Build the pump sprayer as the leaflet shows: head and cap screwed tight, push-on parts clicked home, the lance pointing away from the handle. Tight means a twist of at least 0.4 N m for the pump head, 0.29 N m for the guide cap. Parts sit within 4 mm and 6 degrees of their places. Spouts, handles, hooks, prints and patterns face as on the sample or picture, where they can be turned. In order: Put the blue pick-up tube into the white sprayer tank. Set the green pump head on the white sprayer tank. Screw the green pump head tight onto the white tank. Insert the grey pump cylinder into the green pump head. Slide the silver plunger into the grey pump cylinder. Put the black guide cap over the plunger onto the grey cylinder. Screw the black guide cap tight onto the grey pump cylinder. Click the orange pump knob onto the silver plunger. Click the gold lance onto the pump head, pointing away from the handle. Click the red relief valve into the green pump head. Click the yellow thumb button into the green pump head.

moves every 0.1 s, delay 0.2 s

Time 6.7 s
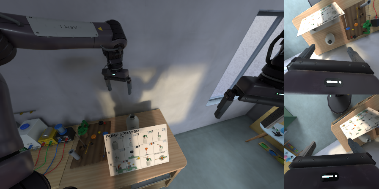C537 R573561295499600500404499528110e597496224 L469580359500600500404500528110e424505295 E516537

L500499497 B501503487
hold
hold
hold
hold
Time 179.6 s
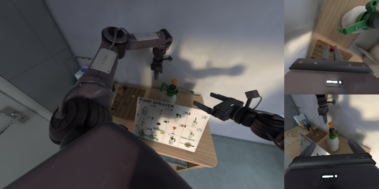C548 R576595327459537583590500544110e614542197 L529618397500600500515500401013e474536347 E548548

L543467472500492500500e542478479
L545480471500492500500e543490480
L544498472500492500500e542504484
L531521480500494500500
L516537489500497499500
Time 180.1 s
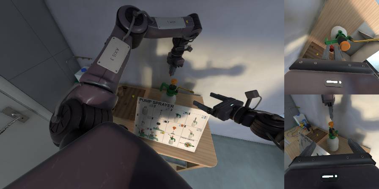C548 R576595327459537583590500544110e614542197 L552600384500600500531500405013e492524338 E548548

L504535496
L498523499
L498510499
L498502498500500500500
hold
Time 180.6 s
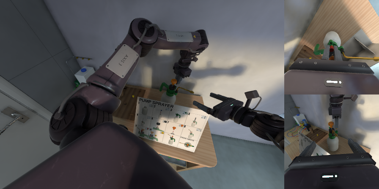C548 R576595327459538583590500544110e614542197 L562615378500600500536500407013e498531338 E548548

hold
L499500499
hold
hold
hold
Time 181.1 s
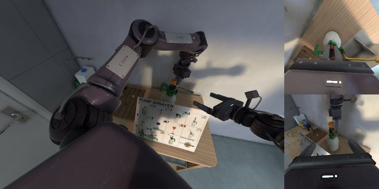C548 R576595327459537583590500544110e614542197 L562616378500600500536500407013e498532339 E548548

hold
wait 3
L498500499
L498500500
hold
hold
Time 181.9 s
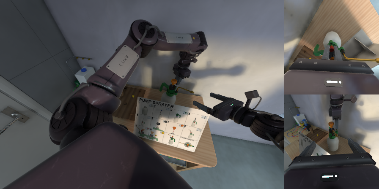C548 R576595327459537583590500544110e614542197 L562616378500600500536500407013e498532339 E548548

hold
L498504498
L498508499
L498509500
L498509500
L498508499
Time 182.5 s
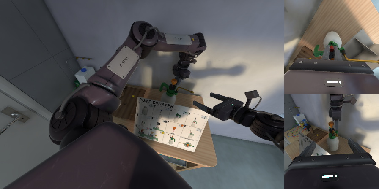C548 R576595327459537583590500544110e614542197 L562618379500600500536500407013e498533339 E548548

L499507498
L498508498
L498508499
L498506499
hold
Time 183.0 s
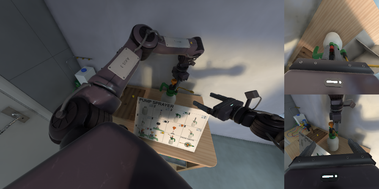C548 R576595327459537583590500544110e614542197 L562622379500600500536500407013e498535340 E548548

hold
hold
L498510498
L498515498
L497518499
L497519499
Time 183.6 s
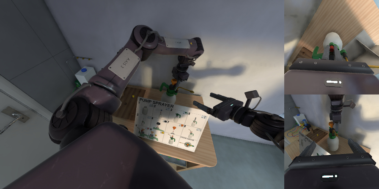C548 R576595327459537583590500544110e614542198 L562622380501600500536500407013e499536340 E548548

L497520499
hold
L497516499
L497511499
L497506499
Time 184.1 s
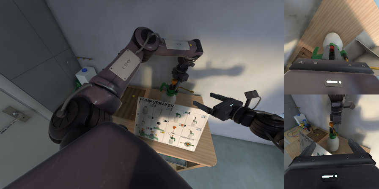C548 R577595328459537583590500544110e615543200 L563623381501600501537500407013e501537341 E548548

L497503498
L497502498
hold
hold
hold
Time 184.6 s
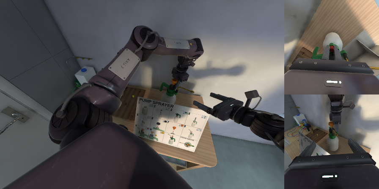C548 R576595327459537583590500544110e614542198 L562623379500600500536500407013e499536340 E548548

hold
L498502498500500501512
hold
hold
hold
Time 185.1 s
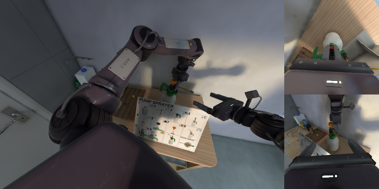C548 R576595327459537583590500544110e614542197 L562623379500600500536500407013e499536340 E548548

hold
hold
hold
hold
hold
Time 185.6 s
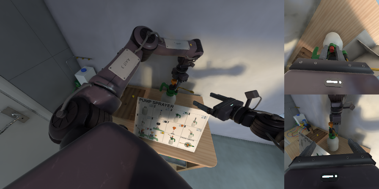C548 R576595327459537583590500544110e614542197 L562624379500600500536500407025e499536339 E548548

L498490499
L498479499
L498465499501499499500
L497453499
L495444499502499498500
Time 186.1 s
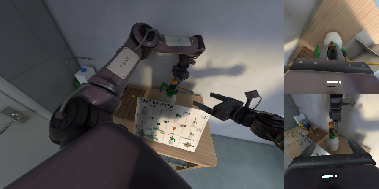C548 R576595327459537583590500544110e614542197 L561618379500600500537500407025e498534339 E548548

L492441500503499497503e495470489
L484442503503497497500e488466487
L476448505504495497505e481470490
L463472509504492497500e463484503
L452499512504489497503e449498513
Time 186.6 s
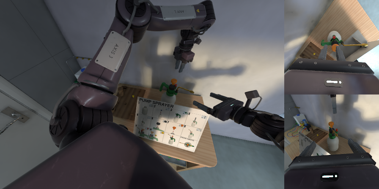C548 R576595327459537583590500544110e614542197 L557587381505600506540503409030e491518335 E548548

L449521513503489497500
L452535512503489498503
L456542511502489499500
L459542509501490499503
L460543508501490500500
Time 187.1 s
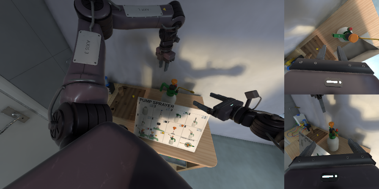C548 R576595327459538583590500544110e614542197 L533594387508599513558506419036e465517340 E548548

L460544507501490500500e472531507
L460545507500490500500e474537507
L461547508499490500503e479536505
L462547508498490500500e483531502
L463547507498491500500e487529501
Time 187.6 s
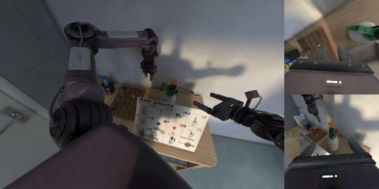C548 R576595327459537583590500544110e614542197 L511619393506599515572506431042e446534344 E548548

L464547506497491501500e489527500
L465547506497490501500e496522501
L465549506496490501500e499520502
L467549505496491500500
L471546504495492501500
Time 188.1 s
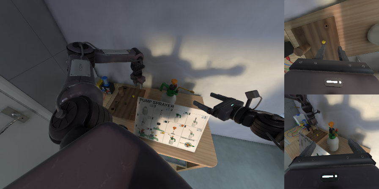C548 R576595327459537583590500544110e614542197 L491646398502599510584504446042e437549344 E548548

L478541502494494501500
L488531500495496500500
L495520499
L499509498499500500500
hold
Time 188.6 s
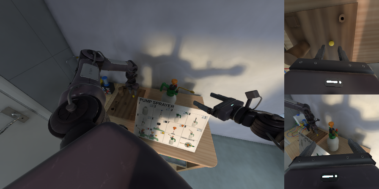C548 R577595327459538583590500544110e614542197 L479668400500600500590500455042e443557346 E548548

hold
hold
hold
hold
hold
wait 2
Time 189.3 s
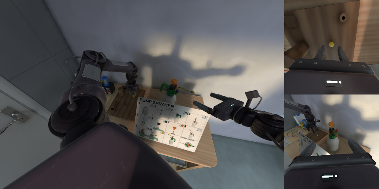C548 R576595327459538583590500544110e614542197 L479670400500600499589499455042e444559347 E548548

hold
L501498498
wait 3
L500507500501500500492
L500515501501500500491
L500517500
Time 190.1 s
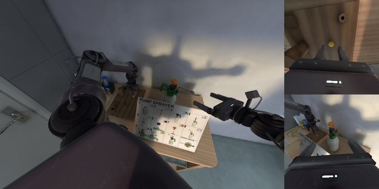C548 R576595327459537583590500544110e614542197 L479670399500600499589499455042e444558347 E548548

L501514499
L500508499
hold
hold
L499498498500500500476
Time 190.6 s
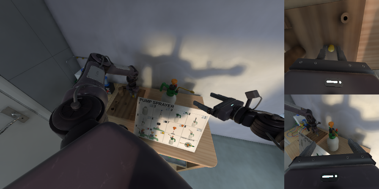C548 R576595327459538583590500544110e614542197 L479678400500600500589500455033e448562347 E548548

hold
hold
hold
hold
hold
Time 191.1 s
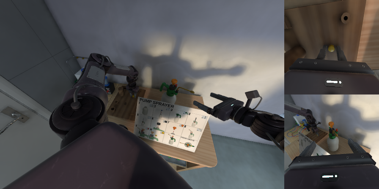C548 R576595327459537583590500544110e614542197 L479678400500600500589500455031e448562348 E548548

hold
hold
L501490498
L503480498500498500500
L510469496500495500500
L517461494500493500500
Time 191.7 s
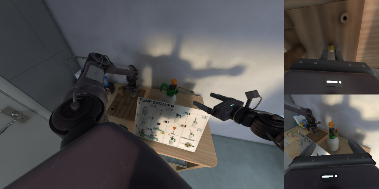C548 R576595327459538583590500544110e614542197 L480675400500600500590500456020e448562347 E548548

L524454492500491501500
L529451491500489501500
L531451491500487500500
L532451490500487500500e512484503
L533452490499487500500e518483504
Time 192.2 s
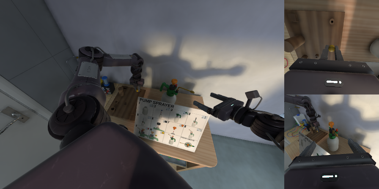C548 R577595327459537583590500544110e614542197 L492652397500600501596500471020e444554347 E548548

L535454489499487500500e523481504
L537457488500487500500e527477503
L540458488500487500500e533474502
L543462487500487500500e538473500
L546467487500486500500e544472497
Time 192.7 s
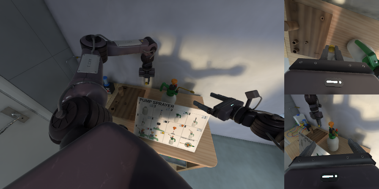C548 R576595327459538583590500544110e614542197 L511627392500600500600500496020e451544348 E548548

L550474486500486500500e549478495
L551481485500487500500e551485493
L547492486500489500500e548494493
L539501488500491500500
L523509493500494499500
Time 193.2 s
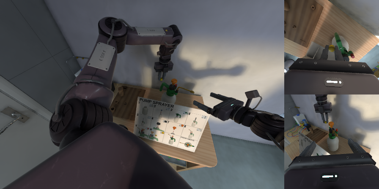C548 R576595327459537583590500544110e614542197 L537613386500600500598500522020e473531346 E548548

L507513497
L499509499
hold
hold
hold
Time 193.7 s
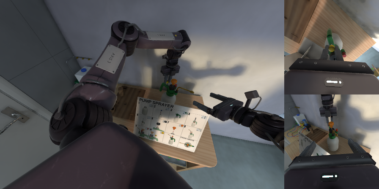C548 R576595327459538583590500544110e614542197 L546618384500600500596500529020e483533345 E548548

L500500498
L499500498
hold
hold
hold
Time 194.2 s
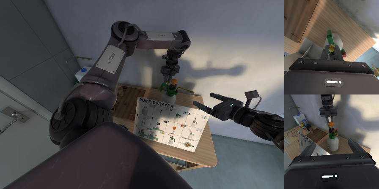C548 R576595327459537583590500544110e614542197 L546618384500600500596500528020e483534345 E548548

hold
L499503499
L499508499
L498509499
L499508499
L499507499
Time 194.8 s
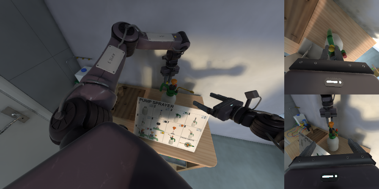C548 R576595327459537583590500544110e614542197 L546620384500600500596500528020e483535345 E548548

L499506498
L499503498
hold
hold
hold
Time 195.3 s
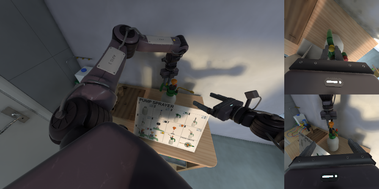C548 R576595327459537583590500544110e614542197 L545623384500600500596500528020e483536346 E548548

L499506498
L499511498
L499515498
L499519498
L499519498
hold
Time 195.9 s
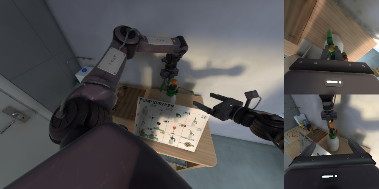C548 R576595327459537583590500544110e615542199 L546624385501600501596499529020e484537347 E548548

L498515498
L498510498
L498506498
L499502498
L499501498
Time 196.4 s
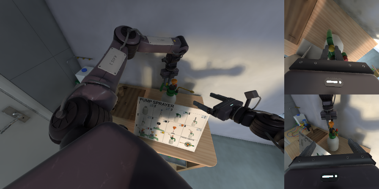C548 R577596328459537583590500544110e614542199 L546624385501600500596499529020e484537347 E548548

hold
L498501497
hold
hold
L498501498500500501512
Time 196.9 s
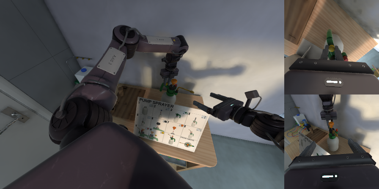C548 R576595327459537583590500544110e614542197 L546623384501600500596499528020e483537346 E548548

hold
hold
hold
hold
hold
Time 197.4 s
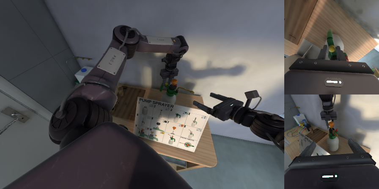C548 R576595327459537583590500544110e614542197 L545624384500600500596500528032e483537346 E548548

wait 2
L500490498
L500479498
L499466494e502483494
L498456488e500473490
L497451477e494466487
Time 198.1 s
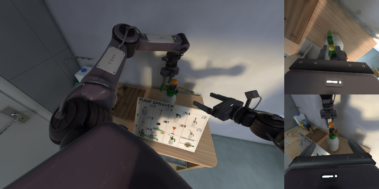C548 R576595327459537583590500544110e614542197 L545620384500600500596500529032e483535345 E548548

L496453465500500500500e489464486
L494456457e487464484
L494459455e487468483
L495465457e490473482
L496471461e493477483
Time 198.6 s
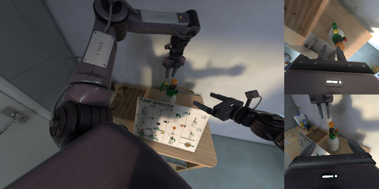C548 R576595327459537583590500544110e614542197 L544595370500600501596499528032e475516339 E548548

L497480470e496485489
L497488479e499490492
L498496489e501495495
hold
L499500499
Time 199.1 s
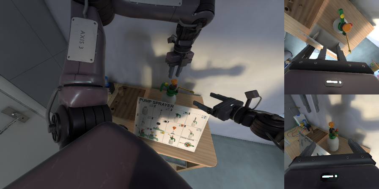C548 R576595327459537583590500544110e614542198 L542582353500600501596500528032e469505332 E548548

hold
L499499498
hold
hold
hold
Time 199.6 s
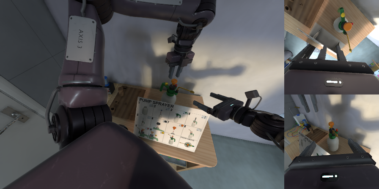C548 R576595327459537583590500544110e614542197 L542581352500600500596500528032e469504331 E548548

L499500499
hold
hold
hold
hold
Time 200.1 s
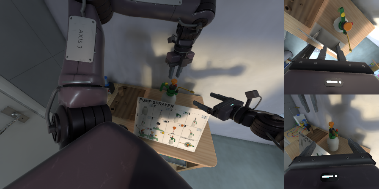C548 R576595327459537583590500544110e614542197 L542581352500600500596500528032e469505331 E548548

hold
hold
hold
hold
hold
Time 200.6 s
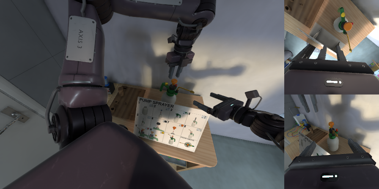C548 R576595327459537583590500544110e614542197 L542581352500600500596500528032e469505331 E548548

done
